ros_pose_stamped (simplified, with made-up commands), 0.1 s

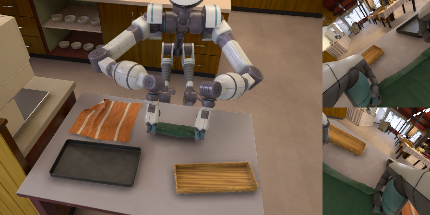R 895 -176 38, 4 0 -100, 98 -19 4, 0, tips 24 45 133, 28 65 135, 9 56 78. L 930 51 40, 5 -1 -100, -98 19 -5, 0, tips 24 -45 133, 28 -64 135, 9 -56 78. Base. Camera 1760 -144 997, -74 0 -67, -1 100 2
right_pose: {position: {x: 0.8953, y: -0.1758, z: 0.0384}, orientation: {x: 0.770, y: 0.638, z: 0.017, w: 0.015}}
right_gripper: {position: 0.0000}
right_thumb: {thumb_x: 0.0239, thumb_y: 0.0451, thumb_z: 0.1332}
right_index: {index_x: 0.0279, index_y: 0.0647, index_z: 0.1349}
right_middle: {middle_x: 0.0091, middle_y: 0.0558, middle_z: 0.0784}
left_pose: {position: {x: 0.9296, y: 0.0507, z: 0.0397}, orientation: {x: -0.636, y: 0.771, z: -0.020, w: 0.015}}
left_gripper: {position: 0.0000}
left_thumb: {thumb_x: 0.0243, thumb_y: -0.0452, thumb_z: 0.1328}
left_index: {index_x: 0.0279, index_y: -0.0641, index_z: 0.1349}
left_middle: {middle_x: 0.0088, middle_y: -0.0556, middle_z: 0.0783}
base: {forward: 0.0000, left: 0.0000, turn_left: 0.000}

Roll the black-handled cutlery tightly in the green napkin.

right_pose: {position: {x: 0.9023, y: -0.1769, z: 0.0286}, orientation: {x: 0.770, y: 0.638, z: 0.020, w: 0.017}}
right_gripper: {position: 0.0004}
right_thumb: {thumb_x: 0.0249, thumb_y: 0.0521, thumb_z: 0.1302}
right_index: {index_x: 0.0287, index_y: 0.0587, index_z: 0.1319}
right_middle: {middle_x: 0.0091, middle_y: 0.0559, middle_z: 0.0790}
left_pose: {position: {x: 0.9363, y: 0.0490, z: 0.0298}, orientation: {x: -0.637, y: 0.770, z: -0.023, w: 0.017}}
left_thumb: {thumb_x: 0.0243, thumb_y: -0.0521, thumb_z: 0.1297}
left_index: {index_x: 0.0289, index_y: -0.0578, index_z: 0.1313}
left_middle: {middle_x: 0.0088, middle_y: -0.0551, middle_z: 0.0790}
base: {forward: -0.0001, left: 0.0000, turn_left: 0.000}
